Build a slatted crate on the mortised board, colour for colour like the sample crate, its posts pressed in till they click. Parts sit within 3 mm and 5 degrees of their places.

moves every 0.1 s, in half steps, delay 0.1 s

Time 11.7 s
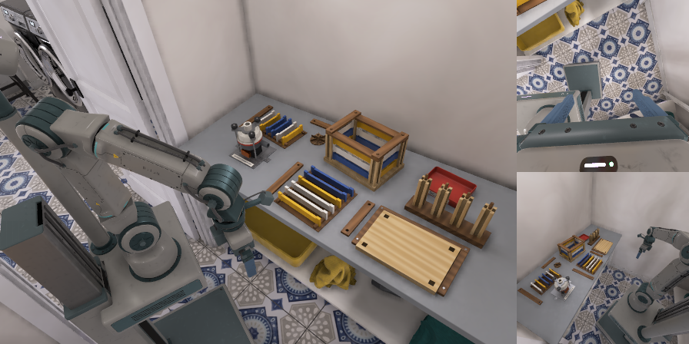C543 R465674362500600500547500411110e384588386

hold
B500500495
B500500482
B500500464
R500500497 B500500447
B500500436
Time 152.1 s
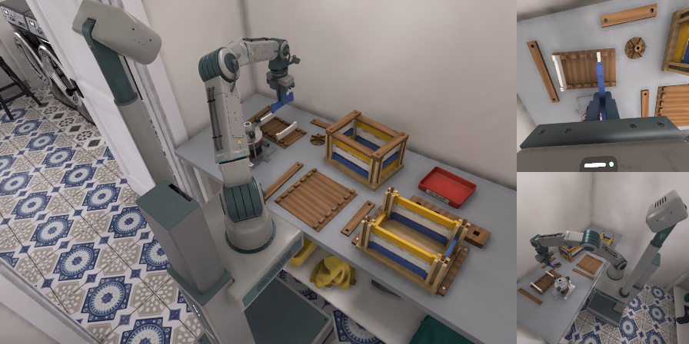C543 R499695550500600500567500426009e455613479

R557486384500498500500
R559496380500496500500
R559498380e518458433
R557498381
R556498383497498500500
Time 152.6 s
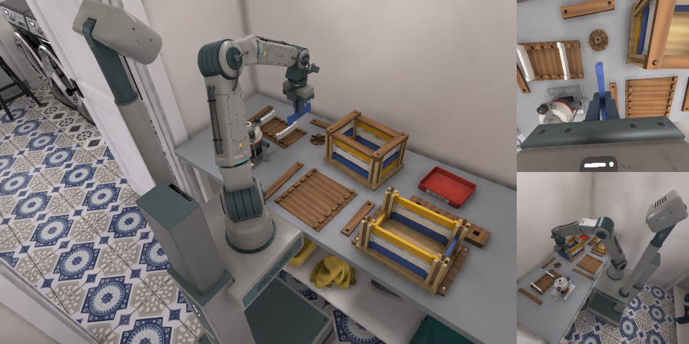C543 R514692520500600501569501428009e461599460

R557498381
R559498380499498499500
R557498381500498500500
R559498380500498500500
R559498380
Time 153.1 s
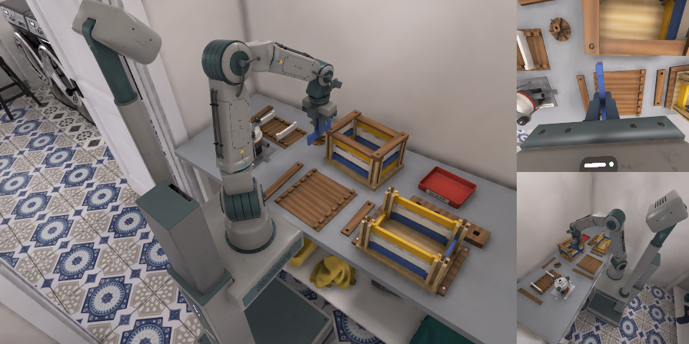C543 R529692489500600501570501429009e467591442

R557498381499498499500
R556498383
R557500381497498500500e514498480
R559500380499498501500e515500492
R557500381500496500500e520502501
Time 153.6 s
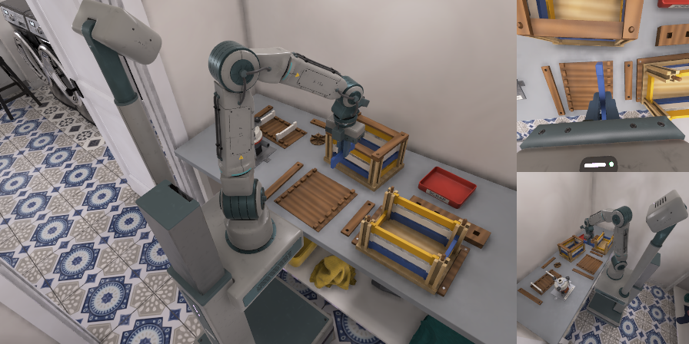C543 R544692457500600500572501430009e472589430

R557498381
R557498381499498499500
R557498387
R551500395497498500500
R538500420
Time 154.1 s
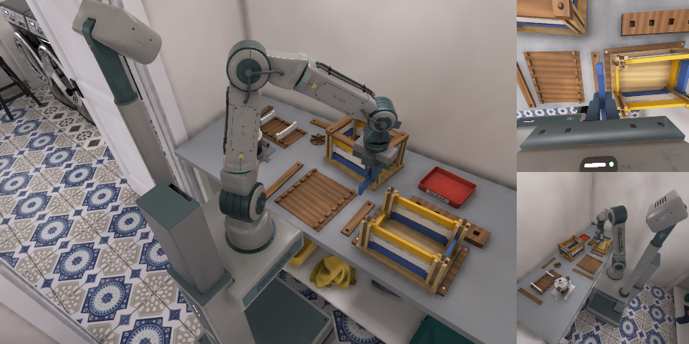C543 R559691427500600501573501432009e480590432

R524500449
R511500477
hold
hold
hold
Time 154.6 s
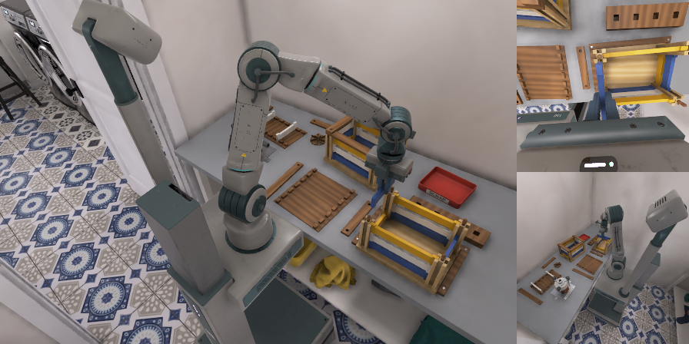C543 R564691418500600500574500432009e487592434

hold
hold
R500528500506500495500
R497556500510500491500
R499564499509500492500
R500552500
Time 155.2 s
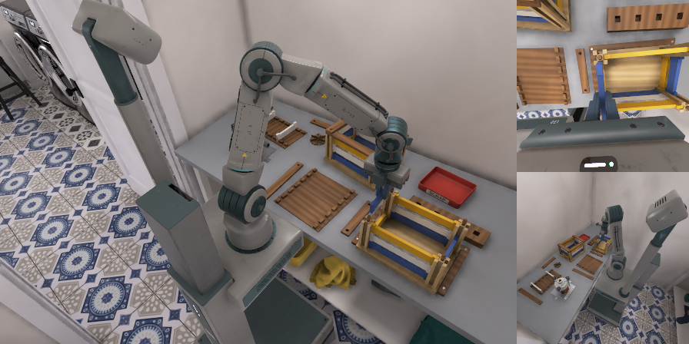C543 R563699418504600504573500432009e489593434

R499532499
R497516497499500501500
R499516499496500504500
R501526501491500508500e525520534
R501542501493500507500e535524539
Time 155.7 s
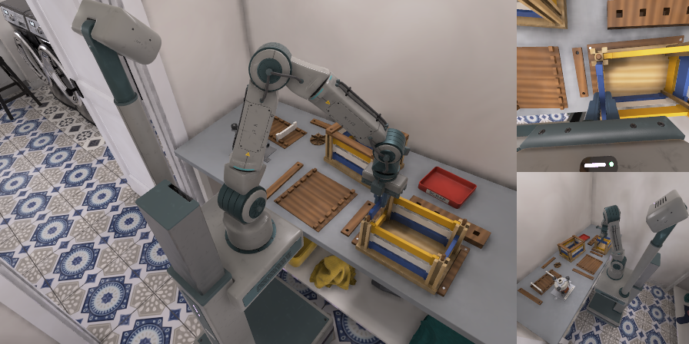C543 R563706417503600503574500432009e493595436

R501556501496500504500
R500568500
R500572500
R500556500
R500532500
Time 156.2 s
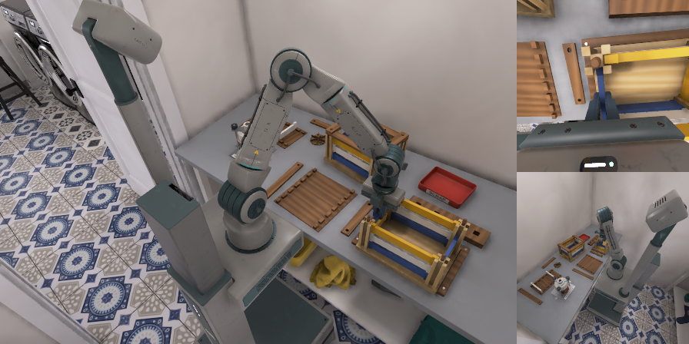C543 R563722418500600500573500432009e505602444

R499514499
hold
hold
R500502500500500500517
R500498500
